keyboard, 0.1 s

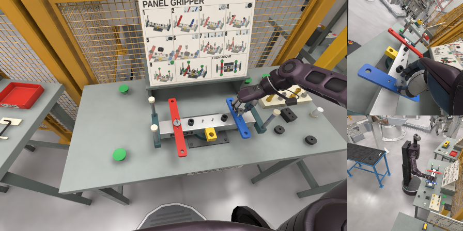R 258 494 371, 0 100 0, -100 0 4, 21, tips 12 22 105, 19 55 105, 5 55 105, -9 36 47, -18 35 43. Base. Head -8 55. Camera 605, 0 82 57, 100 0 0

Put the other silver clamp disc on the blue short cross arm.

> x15
